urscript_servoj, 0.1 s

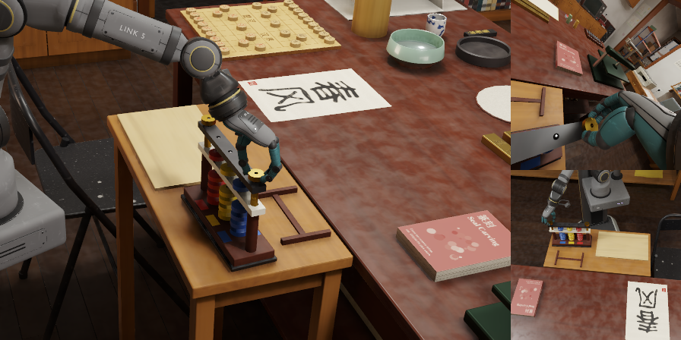R joints 73 13 29 98 -29 39 38, 378 -378 190, 0 1 -100, 40 -92 -1, 20, tips 13 23 104, 20 55 105, 5 56 105. Torso joints 462. Base. Camera -472 -1236 944, 60 60 -53, 74 -67 6
servoj([1.2743, 0.2316, 0.5071, 1.7107, -0.5148, 0.6722, 0.6675])
rq_move(190)
set_thumb([0.013, 0.023, 0.104])
set_index([0.020, 0.055, 0.105])
set_middle([0.005, 0.056, 0.105])
set_torso([0.462])
set_base([0.000, 0.000, 0.0000])

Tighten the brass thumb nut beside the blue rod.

servoj([1.1071, 0.3045, 0.4572, 1.6120, -0.7866, 0.9605, 1.2656])
rq_move(238)
set_thumb([0.014, 0.040, 0.099])
set_index([0.019, 0.046, 0.103])
set_middle([0.005, 0.047, 0.102])
set_torso([0.461])
